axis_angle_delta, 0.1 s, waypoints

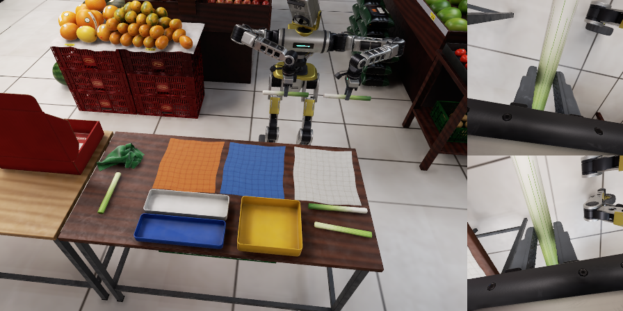R 389 -88 157, 0 0 -100, -100 -1 0, 24. L 387 241 157, 0 0 -100, -100 0 0, 24. Base. Camera 1851 -227 1159, -69 -7 -72, -10 99 0

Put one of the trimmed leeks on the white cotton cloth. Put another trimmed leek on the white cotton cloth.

right position: 0.0 0.0 0.0; rotation: 0.82 0.51 -0.28 0.1; gripper: 1.4
left position: 0.1 0.0 0.0; gripper: 1.4
base: 6.2 0.0 0.0
